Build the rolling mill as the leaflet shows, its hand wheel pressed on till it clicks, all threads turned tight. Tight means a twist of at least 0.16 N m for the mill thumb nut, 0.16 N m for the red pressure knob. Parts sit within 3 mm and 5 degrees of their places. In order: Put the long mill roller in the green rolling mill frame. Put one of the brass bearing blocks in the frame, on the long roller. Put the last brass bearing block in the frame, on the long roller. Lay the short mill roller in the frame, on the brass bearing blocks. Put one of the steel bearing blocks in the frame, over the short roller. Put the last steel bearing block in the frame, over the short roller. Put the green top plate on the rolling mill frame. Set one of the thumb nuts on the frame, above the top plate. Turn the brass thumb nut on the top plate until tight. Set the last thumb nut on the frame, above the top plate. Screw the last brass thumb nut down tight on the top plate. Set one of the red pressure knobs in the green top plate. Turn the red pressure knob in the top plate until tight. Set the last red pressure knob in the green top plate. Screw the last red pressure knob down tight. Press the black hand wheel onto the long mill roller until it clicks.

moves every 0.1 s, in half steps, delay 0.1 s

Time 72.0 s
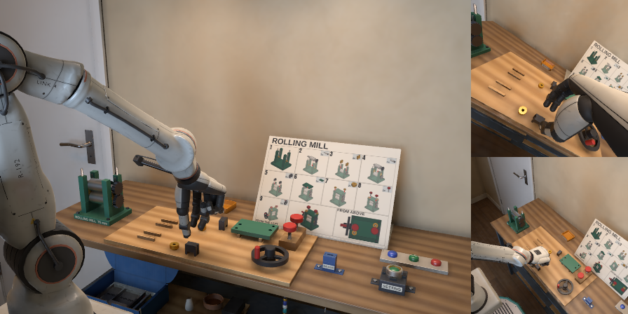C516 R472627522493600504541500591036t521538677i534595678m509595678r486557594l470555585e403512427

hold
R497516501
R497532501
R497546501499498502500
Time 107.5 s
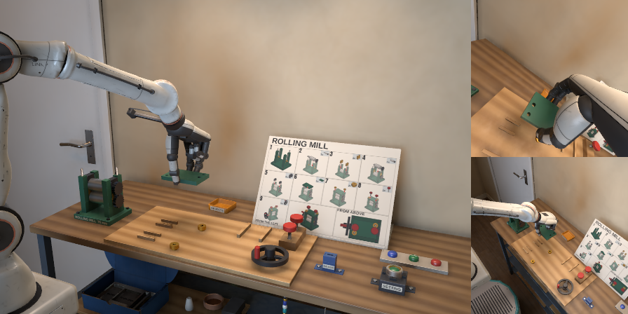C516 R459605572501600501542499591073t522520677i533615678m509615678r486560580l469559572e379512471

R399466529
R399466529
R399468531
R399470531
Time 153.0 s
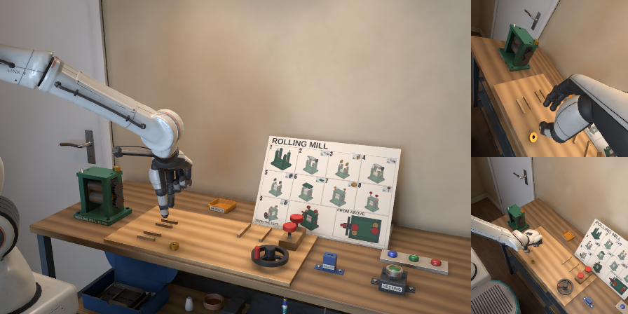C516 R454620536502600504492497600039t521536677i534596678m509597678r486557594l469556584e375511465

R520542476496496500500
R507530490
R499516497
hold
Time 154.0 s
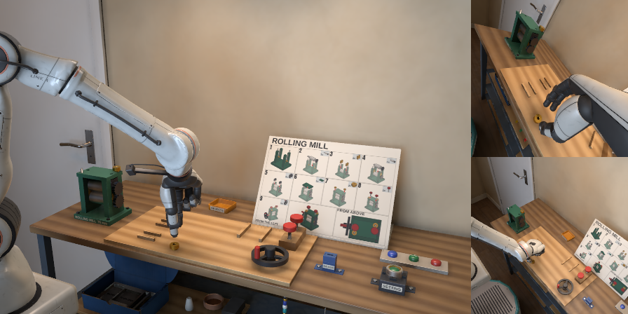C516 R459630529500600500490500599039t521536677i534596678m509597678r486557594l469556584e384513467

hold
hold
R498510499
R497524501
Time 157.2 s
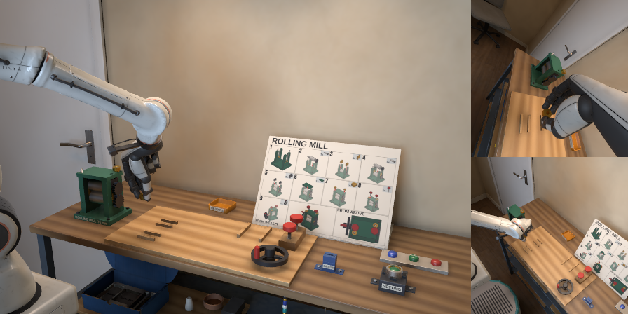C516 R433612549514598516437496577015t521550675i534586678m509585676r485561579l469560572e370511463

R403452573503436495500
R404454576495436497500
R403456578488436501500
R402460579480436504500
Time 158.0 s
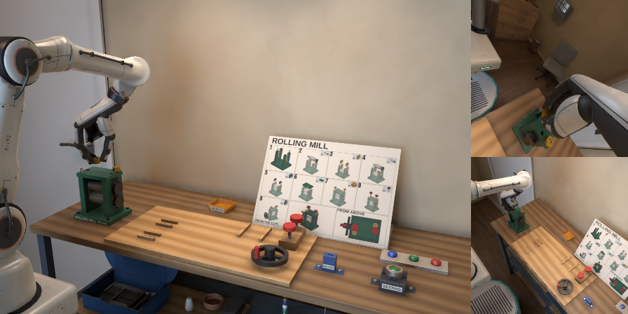C516 R391594582502600505400503495014t521550675i534586678m508585676r485561579l469560572e381516488

R426502558489468504500
R443520539495480502500
R465534523499490502500
R485532508
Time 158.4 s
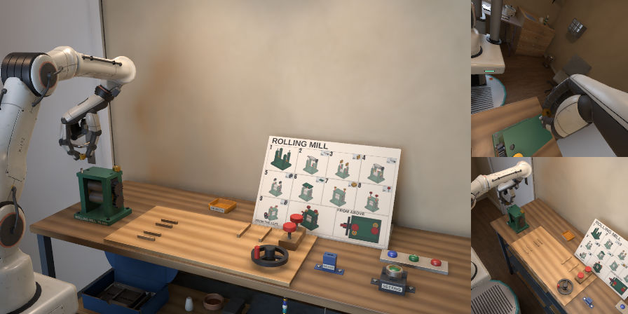C516 R376597593501600497404500473014t521550675i534586678m508585676r485561579l469560572e382525508

R497522501
R502512496
R502508496t504512497i498489497m500497499
Rt504511497i498490497
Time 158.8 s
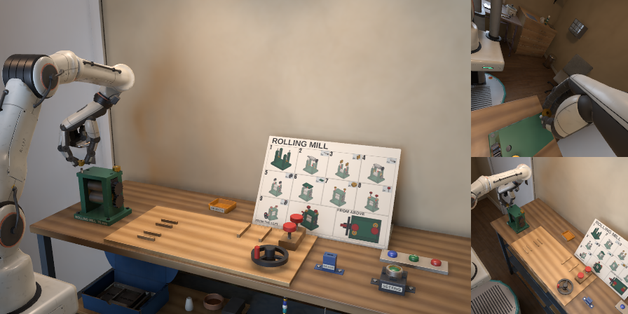C516 R375601594500600497404499472014t521550675i534586678m508585676r485561579l469560572e381526510

R502500496
hold
hold
R501498498
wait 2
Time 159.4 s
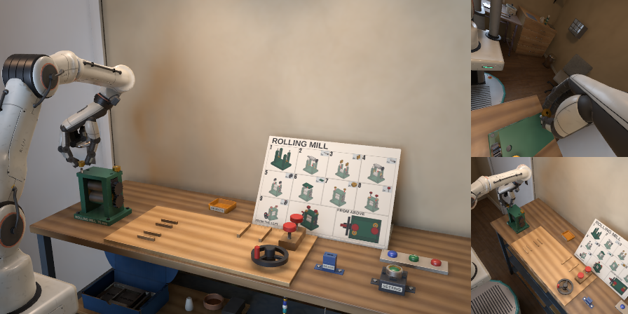C516 R375602594500600498404499473015t522549676i534586678m508585676r485561579l469560572e382526510

hold
R502498496
R503498495
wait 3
R501502498496502500500
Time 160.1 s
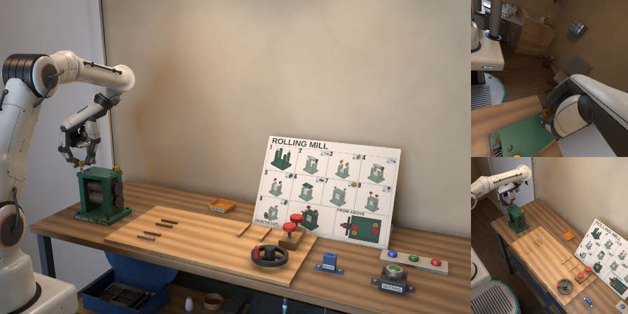C516 R375602593500600498404499473015t522549676i534586678m508585676r485561579l469560572e382526510

R500506500492502503500
R499504502
R500500500
R500496496500502500500
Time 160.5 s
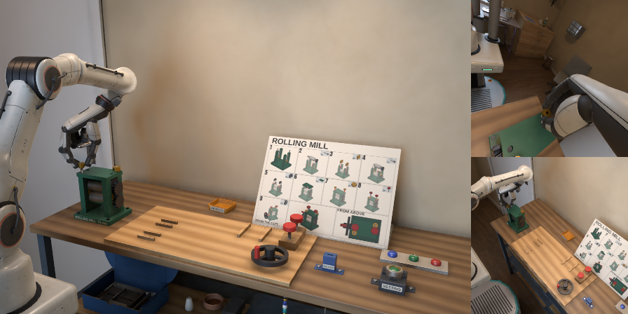C516 R375603594498600494404497474015t522549676i534586678m508585676r485561579l469560572e382527512

hold
hold
Ri497489496m500498499
R501500498
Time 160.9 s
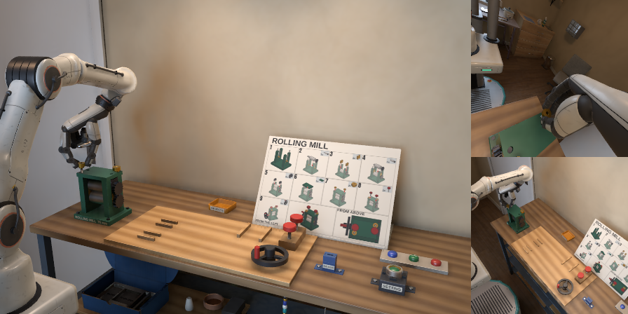C516 R375603594498600494403497474015t522549676i534586678m508585676r485561579l469560572e382527512

R499506497
R496512498501500498500
R497514496
R499512497
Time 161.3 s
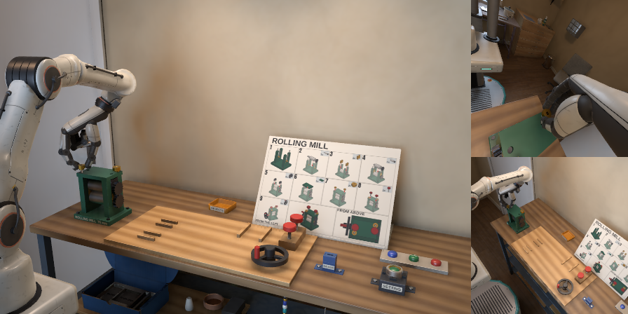C516 R375605594499600494403498474016t523549676i533586678m508585676r485561579l469560572e382527512

Rt502515496
R498504499t502517495i498487496m500497500
Rt502519494i498486495m500496499
hold
Rm500497499
hold
R498504499500502500500
R501502498500516500500
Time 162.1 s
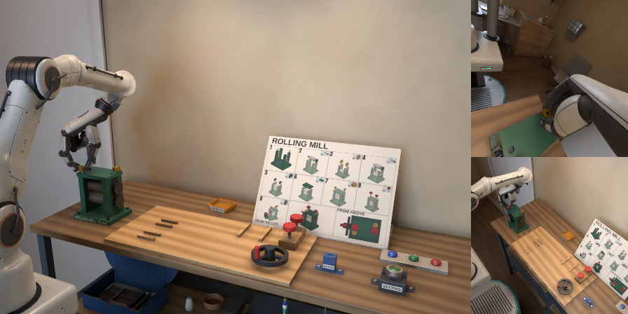C516 R375606594499600494403498474015t523548676i534585677m508583676r485561579l469560572e382527512

R502502496500534500500
R502502496502556501500
R501500498502570501500
R501500498502562501500
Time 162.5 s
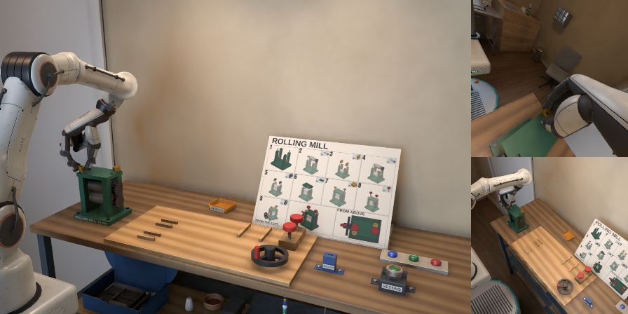C516 R375606593498600494400498499014t522549676i534585677m508583676r485561579l469560572e382523505

R501502498503544499500t502515496i498490497m500498499
R501502498503524499500t501505499i499497499m500499500
Rt500499500i500501500m500501500
Ri500501500m500501500
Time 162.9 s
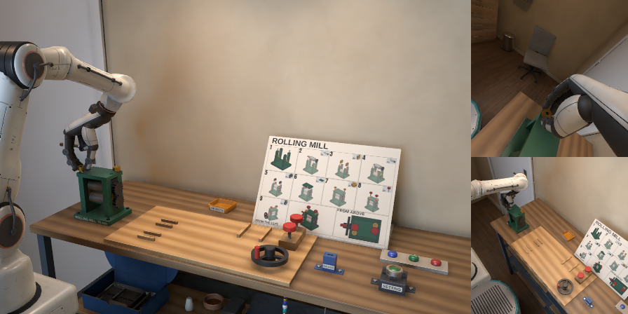C516 R375606593496600495406498533015t521548676i534585677m508584676r485561579l469560572e380518495

Rt500498500i500502500m500502500
R500500500502500501500t500498500i500502500m500503500
R501498498t500497500i500504500m500504500
Rt500497500
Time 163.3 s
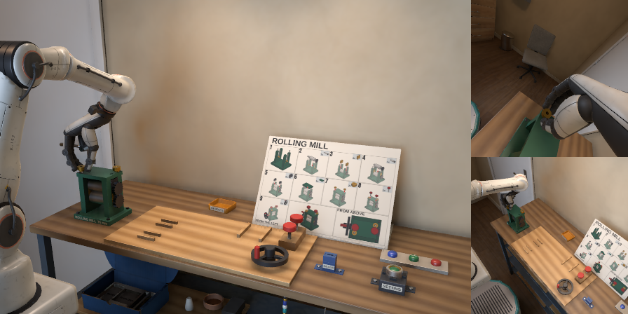C516 R375606594496600496406498534020t522545676i534588678m508586676r485561579l469560572e380518495

Rm500503500r500499501l500499501
Rt500498500m500503501r500498506l501497504
R495498496501500498500t500498500i500501500m500503501r500498505l501497508
R476500484504496495500m500503501r500498509l501498504
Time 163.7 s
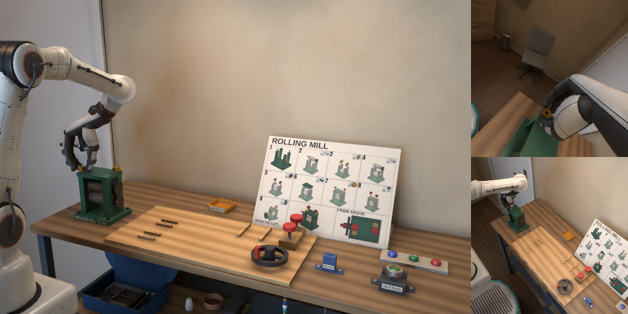C516 R375606594496600496406498534027t521542676i534591678m509590676r486560581l468559574e380518495

R457500475508494493500r500499506l502497505
R452498484507494495500r500501505l501498504
R457498502504494497500t501504500r500500503l501499505
R468498525502492501500t499507499r500500503l500500502
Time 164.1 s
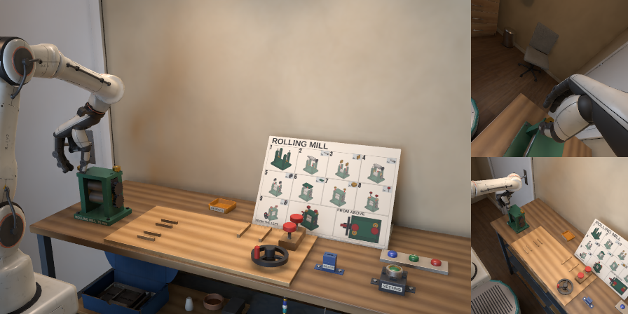C516 R369607591500600500405500530036t522535677i534592678m509592677r486558590l470555581e377516489

R484498539501492503500t496509499l500501502
R507500541500492500500r500499501
R526500539503492499500t487507499r500499501
R541502520502492501500t486497500
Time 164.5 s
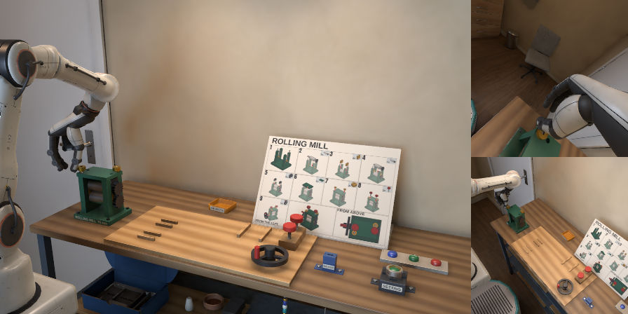C516 R364606596500600499403500526024t530547676i534592678m509592677r486558593l469555584e377518495

R546502496501492503500t491493501
R538500472500492500500t495491501
R520498459500492500500t501494501
R495498455500492500500t505497501l501500500
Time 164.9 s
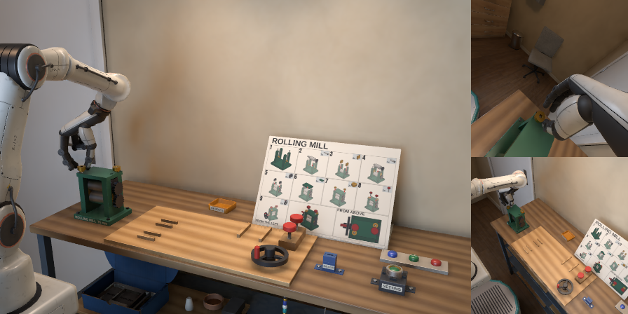C516 R372607597500600500402500521028t515543676i534592678m509592677r486557593l469556584e379519498

R479498461500494500500t507499500
R464500478498494499500t508502500
R457500497498494499500t506506499
R463500518500492500500t503509499
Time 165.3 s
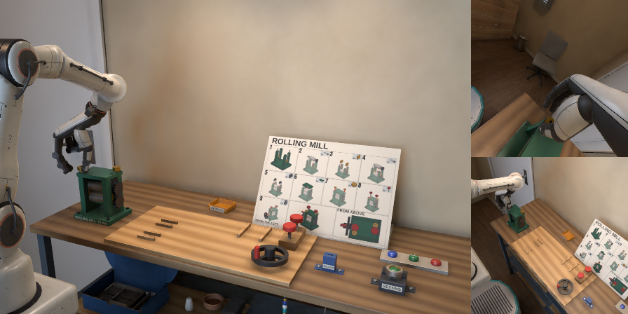C516 R369607590500600501401500516038t521534677i534592678m509592677r486557593l470556584e378517493

R477498533499492502500t499510498
R500498542499492502500t494508499
R520500541502492501500
R537502524503492499500t488497501
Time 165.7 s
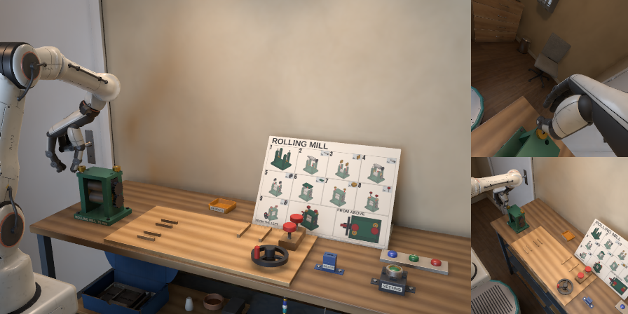C516 R364606595500600499401500511024t531547675i534592678m509592677r486557593l470556584e377519499

R546504502500492500500t491491502
R542502478500492500500t494489502
R527500462500494500500t498489502
R504498455500494500500t502490502
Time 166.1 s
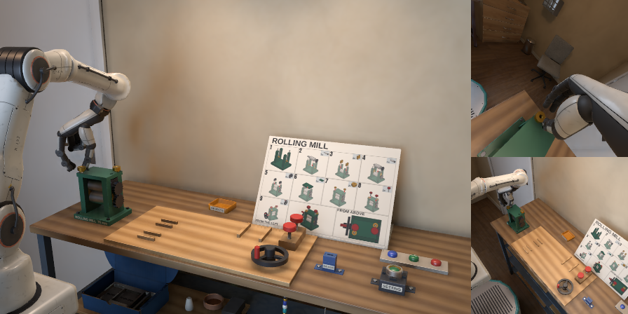C516 R372607597500600500400500505025t516546675i534592678m509592677r486557593l470556584e380521502

R482498458500494500500t505494501
R466500473500494500500t507499500
R460500492498494499500t508504500
R461500512497492501500t506509499
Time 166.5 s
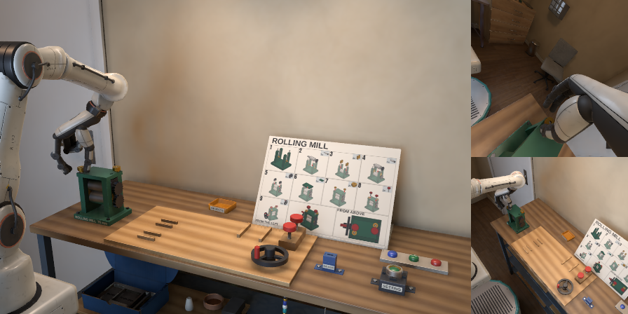C516 R370607589501600501400501500041t517530678i534592678m509592677r486557593l470556584e378518496

R468500529499492502500t502514498
R489500541499492502500t496517497
R505500545501492503500t491519497
R525500536504490502500t485514498
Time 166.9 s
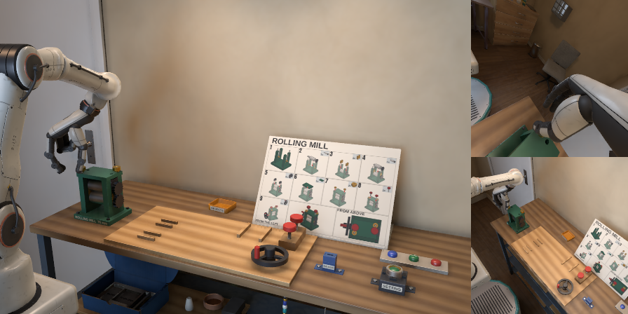C516 R365607592501600499400501496037t539534677i534592678m509593677r486557593l470556584e378520501

R536500522504488502500t478509500
R539500503504488500500t473502501
R535498488503488499500t470493503
R518498476503488499500t469485504
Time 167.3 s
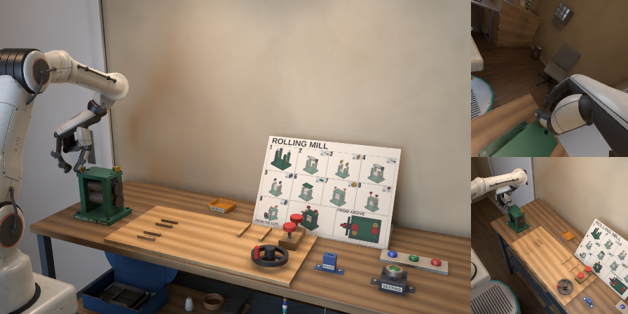C516 R370607593500600499400500492013t544558672i534592678m509593677r486557593l470556584e380522504

R500498471501488498500t469481503
R478498481500490500500t467482500
R464500496500490500500t472485499
R461500517500490500500t476491498
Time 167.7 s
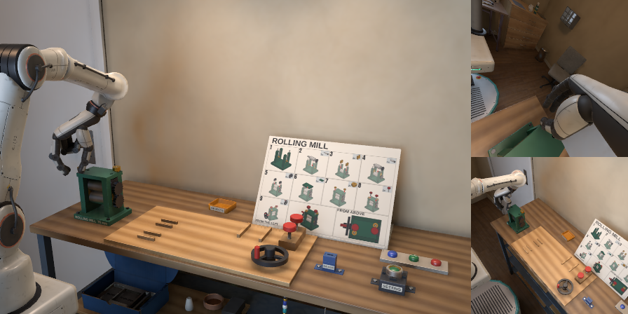C516 R370607587500600500401500486028t521543676i534592678m509593677r486557593l470556584e379520499

R465500536500490500500
R482502551502490501500t477504496
R499502557504486502500t471510495
R515504552503484504500t468516495
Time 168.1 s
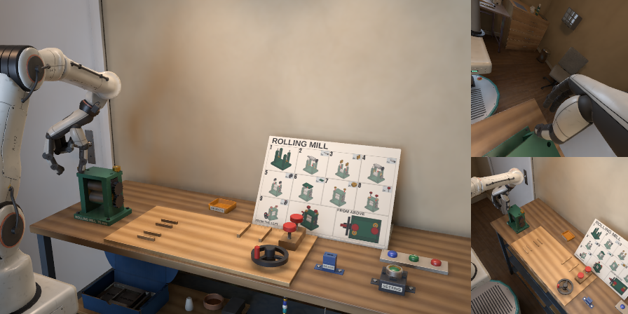C516 R366606589501600499401501484047t531524678i534592678m509593677r486557593l470556584e378521502

R520504527498484504500t482526495
R535500492502488501500t514508501
R533496469502492501500t521502503
R516496457t520498503
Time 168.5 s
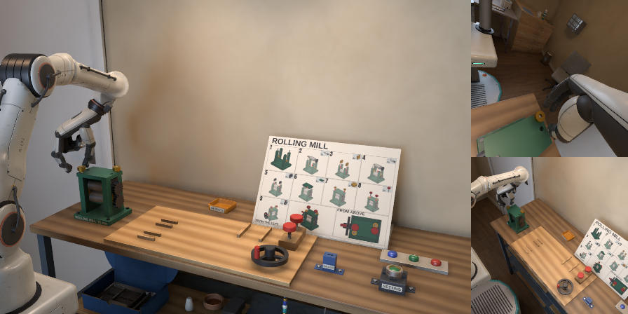C516 R370607596500600500403500475029t501542674i534592678m509593677r486557593l470556584e380525509

R496498458t511499501
R474500466t509502500
R461500479t508506499
R456500503t505509499
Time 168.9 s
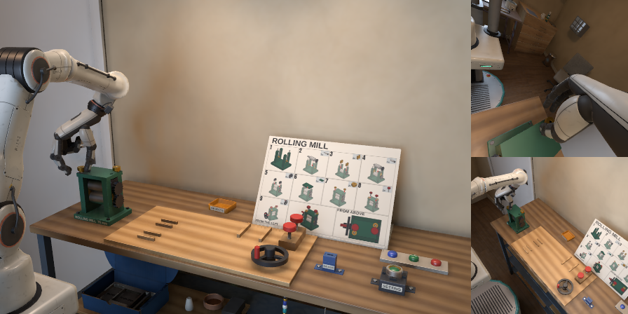C516 R371607588500600501404500474038t520533677i534592678m509593677r486557593l470556584e379521503

R462500524t501511498
R479500539t495509499
R501500545
R525502536t488497501
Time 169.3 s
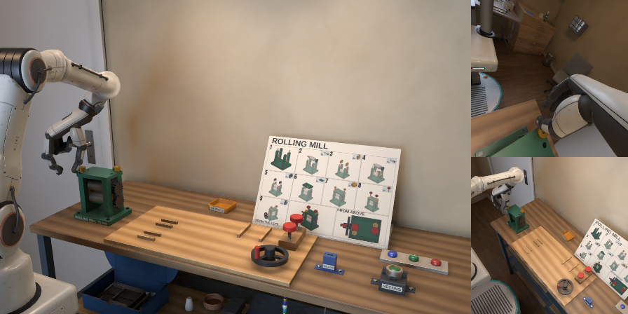C516 R364606591500600500403500474023t534548675i534592678m509593677r486557593l470556584e377523505

R541504520t489491502
R546502496t492487503
R540502473t496485503
R519498456t501489502
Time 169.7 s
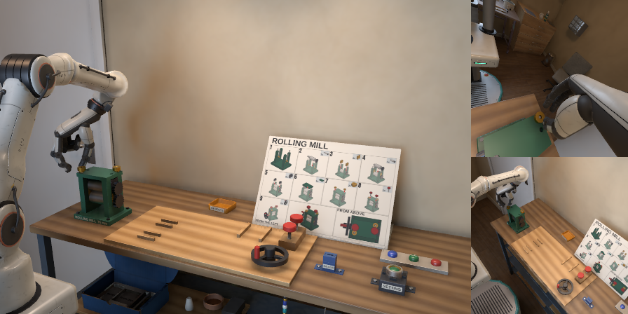C516 R371607596500600500404500473024t516547675i534592678m509593677r486557593l470556584e380526510

R499498451t505492501
R476500462t507497501
R460500476t507501500
R469500490t505506500
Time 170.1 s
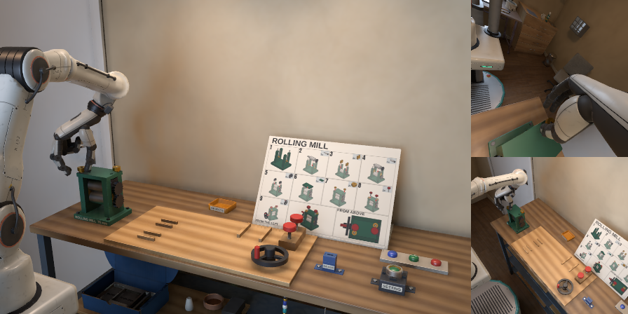C516 R371607587500600501404500474040t517531677i534592678m509593677r486557593l470556584e379521502

Rt503511499
Rt501512498
R498500499t500511498
R495500502t498509498
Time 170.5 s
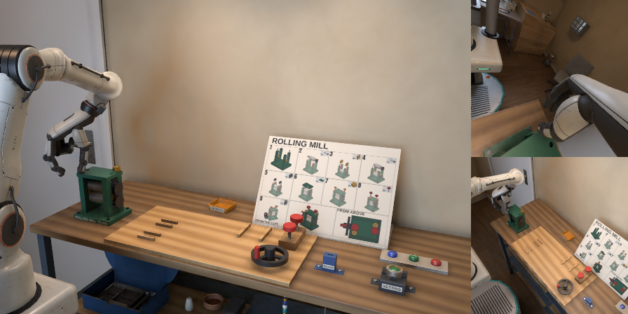C516 R368607586501600500404501474035t524536678i534592678m509593677r486557593l470556584e378520501

R484498515
R475498530t497502500
R485498544t495499500
R506500547t494497501
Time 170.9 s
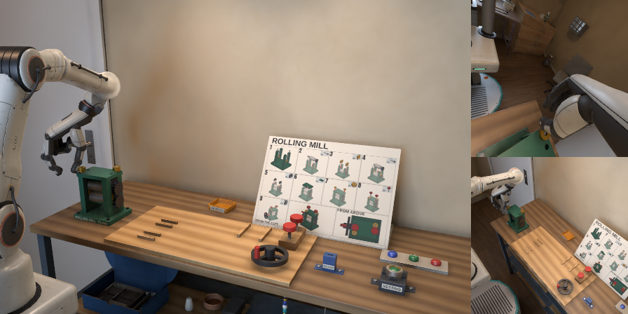C516 R364607589500600500403500474025t525547675i534592678m509593677r486557593l470556584e377522504

R532502535t495494501
R546500515t498494501
R547498489t501496501r500500501
R538498472t502494501
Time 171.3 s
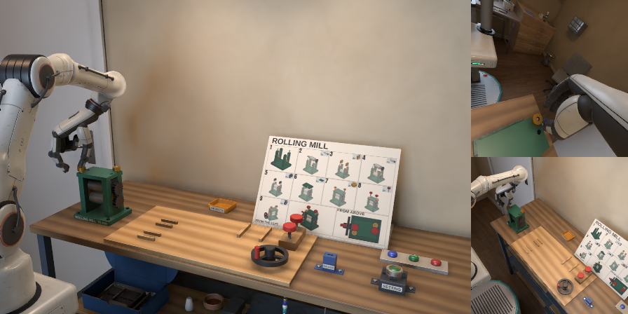C516 R369607597500600500404500474026t519545675i534592678m509593677r486557593l470556584e380526511

R523498475t503496501
Rt504497500
hold
hold
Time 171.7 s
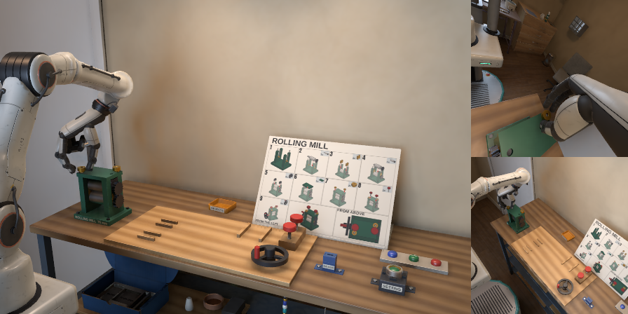C516 R374607593500600500404500474031t521540677i534592678m509593677r486557594l470556584e381525508

R493500477t501499501
R484500459t501500501
R472498462
R461500479t503504500
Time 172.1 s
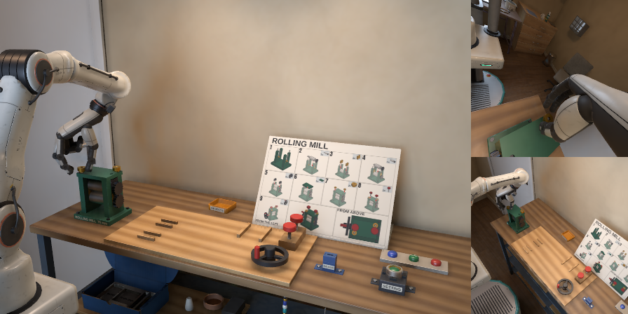C516 R373607589500600500404501474036t520536677i534592678m509593677r486557594l470556584e380522504

R458500504t501507499
R463500522t498510498
R479500539t493511498
R498500546t489511498
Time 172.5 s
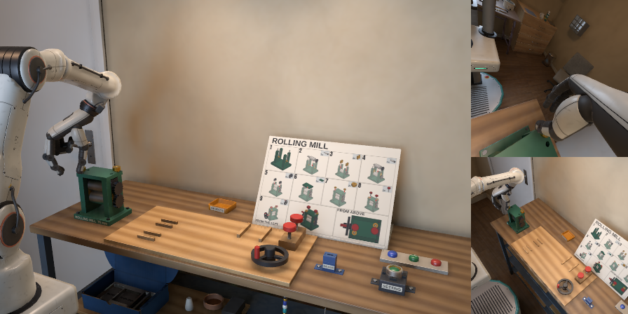C516 R366607589501600500403501475038t533534678i534592678m509593677r486557594l470556584e377522503

R517500539t483511498
R530500530t477507499
R535500510t473501500
R532498493t469493502
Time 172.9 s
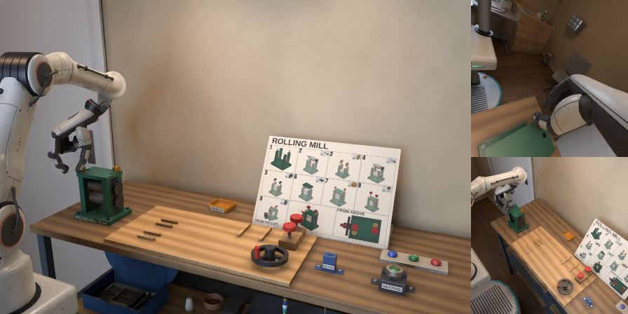C516 R369607593500600498403500476020t547551673i534592678m509593677r486557594l470556584e379525509

R522498477t468487503
R502496468t468486502
R474498470500496500500t471494498
R457500484
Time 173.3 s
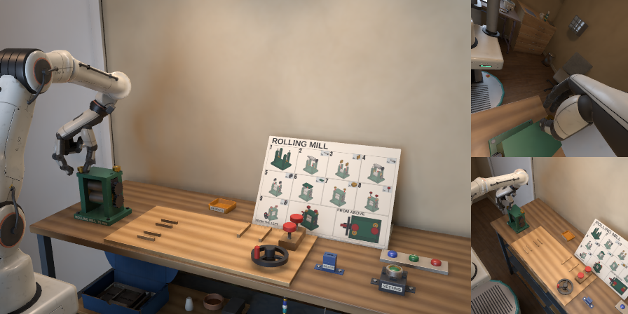C516 R373607588500600500403500475030t520541676i534592678m509593677r486557594l470556584e380522503

R449500509t485504497
R451500532t488513496
R468500549t488522495
R485500555t489533494
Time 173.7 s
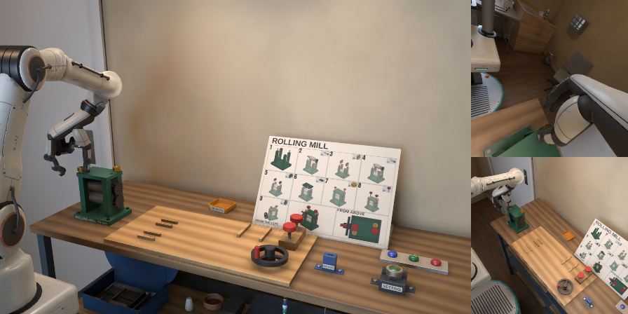C516 R367607588502600500403502476056t516515678i534592678m509593677r486557594l470556584e378521503

R516500536t502528496
R541498515t514503502
R546498487t516495504
R538498467t514491504
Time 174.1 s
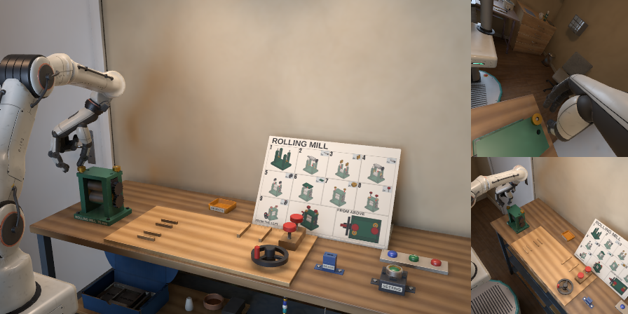C516 R368607597500600500404500473022t507549673i534592678m509593677r486557594l470556584e379526511

R517498455
R497498450t509496501
R473500458t509500500
R456500477t508503499
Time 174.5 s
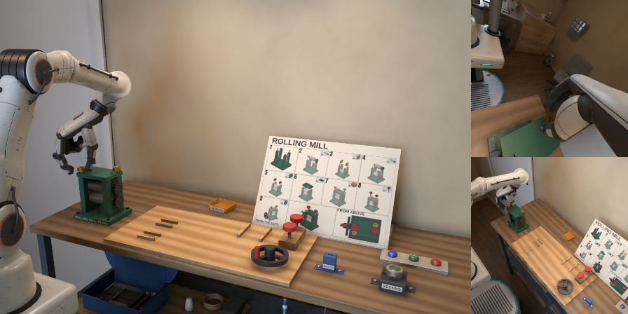C516 R373607589500600501404500473035t517537677i534592678m509593677r486557594l470556584e380522504

R454500504t504504499
R460498527t500504499
R481498544t495504500
R507500550t491500500
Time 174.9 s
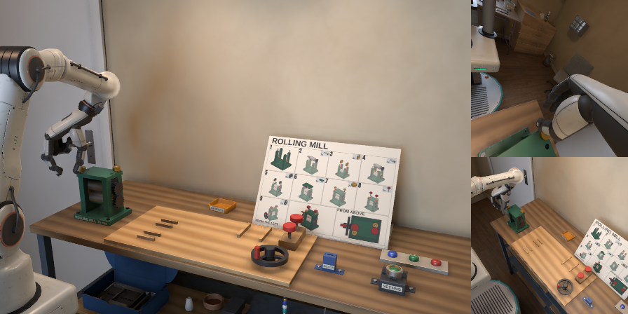C516 R364607589500600500403500474029t531542676i534592678m509593677r486557594l470556584e377522503

R532502540t490496501
R548502521t492492502
R551500491t496491502
R541498471t499494501
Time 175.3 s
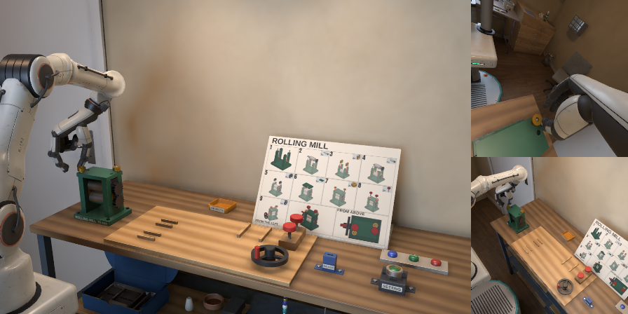C516 R369607597500600500404500473028t520544676i534592678m509593677r486557594l470556584e379526511

R521498475t501496501
R507500490t503497501
R501500498
Rt503499500
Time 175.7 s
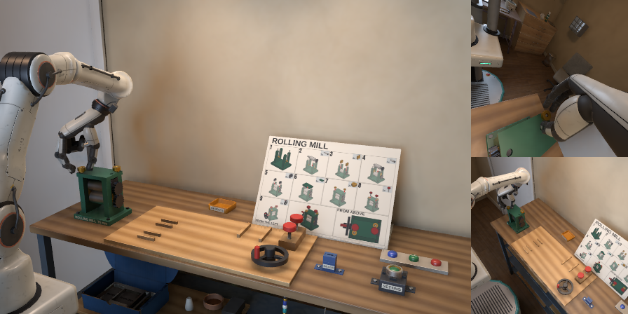C516 R374607593500600501404500473032t519539677i534592678m509593677r486557594l470556584e381525508

R502500496t503496500i500503500m500503500
R505498498t504495500i500505500m500504500
R509498500t502503500i500498500m500498500
R507498499t500506500
